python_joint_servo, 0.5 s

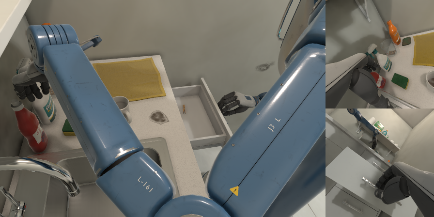R joints -28 24 -17 72 -21 58 23, 326 -185 37, 57 56 -60, 43 42 80, 6, tips 22 58 175, 30 85 179, 6 85 179, -18 86 173, -39 81 155. L joints 11 65 -4 111 56 -71 22, 672 535 502, 0 0 -100, -100 0 0, 136, tips 21 15 175, 30 -148 177, 6 -149 178, -18 -150 173, -40 -147 146. Torso joints 563. Camera 138 781 989, 37 -59 -71, -83 -56 3
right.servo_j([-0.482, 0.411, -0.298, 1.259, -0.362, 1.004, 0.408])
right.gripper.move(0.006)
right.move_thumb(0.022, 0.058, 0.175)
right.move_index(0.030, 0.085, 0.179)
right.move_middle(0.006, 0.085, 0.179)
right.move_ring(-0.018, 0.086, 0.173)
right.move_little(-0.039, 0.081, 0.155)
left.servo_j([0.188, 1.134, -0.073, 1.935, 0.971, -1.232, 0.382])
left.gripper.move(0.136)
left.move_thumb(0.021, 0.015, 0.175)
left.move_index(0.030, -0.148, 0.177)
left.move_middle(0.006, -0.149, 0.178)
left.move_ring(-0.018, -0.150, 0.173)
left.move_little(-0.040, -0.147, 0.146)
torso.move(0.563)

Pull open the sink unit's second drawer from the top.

right.servo_j([-0.517, 0.436, -0.278, 1.244, -0.341, 1.057, 0.403])
right.gripper.move(0.000)
right.move_thumb(0.024, 0.081, 0.166)
right.move_index(0.029, 0.067, 0.172)
right.move_middle(0.006, 0.076, 0.175)
right.move_ring(-0.018, 0.082, 0.172)
left.servo_j([0.189, 1.133, -0.074, 1.933, 0.971, -1.231, 0.381])
